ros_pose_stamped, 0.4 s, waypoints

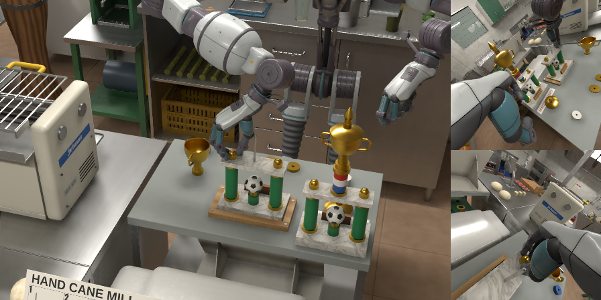R 714 -144 193, 1 1 -100, 40 -92 -1, 15, tips 19 41 152, 33 77 154, 9 75 154. L 578 271 284, -1 1 -100, -86 51 1, 29, tips 24 -24 133, 24 -92 135, 9 -54 93. Base. Camera 2157 236 1273, -78 -22 -58, -27 96 0
right_pose: {position: {x: 0.7136, y: -0.1437, z: 0.1933}, orientation: {x: -0.979, y: -0.202, z: -0.004, w: 0.004}}
right_gripper: {position: 0.0149}
right_thumb: {thumb_x: 0.0187, thumb_y: 0.0409, thumb_z: 0.1520}
right_index: {index_x: 0.0332, index_y: 0.0768, index_z: 0.1538}
right_middle: {middle_x: 0.0087, middle_y: 0.0755, middle_z: 0.1536}
left_pose: {position: {x: 0.5782, y: 0.2706, z: 0.2842}, orientation: {x: 0.495, y: -0.869, z: -0.004, w: 0.001}}
left_gripper: {position: 0.0293}
left_thumb: {thumb_x: 0.0242, thumb_y: -0.0237, thumb_z: 0.1334}
left_index: {index_x: 0.0244, index_y: -0.0924, index_z: 0.1349}
left_middle: {middle_x: 0.0085, middle_y: -0.0545, middle_z: 0.0926}
base: {forward: 0.0000, left: 0.0000, turn_left: 0.000}

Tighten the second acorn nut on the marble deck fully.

right_pose: {position: {x: 0.7152, y: -0.1432, z: 0.1950}, orientation: {x: -0.972, y: 0.234, z: -0.001, w: -0.003}}
right_gripper: {position: 0.0000}
right_thumb: {thumb_x: 0.0261, thumb_y: 0.0605, thumb_z: 0.1455}
right_index: {index_x: 0.0314, index_y: 0.0672, index_z: 0.1507}
right_middle: {middle_x: 0.0083, middle_y: 0.0655, middle_z: 0.1495}
left_pose: {position: {x: 0.5783, y: 0.2708, z: 0.2840}, orientation: {x: 0.495, y: -0.869, z: -0.003, w: 0.002}}
left_gripper: {position: 0.0298}
left_thumb: {thumb_x: 0.0243, thumb_y: -0.0230, thumb_z: 0.1339}
left_index: {index_x: 0.0243, index_y: -0.0925, index_z: 0.1349}
left_middle: {middle_x: 0.0086, middle_y: -0.0547, middle_z: 0.0922}
base: {forward: -0.0003, left: 0.0001, turn_left: 0.000}
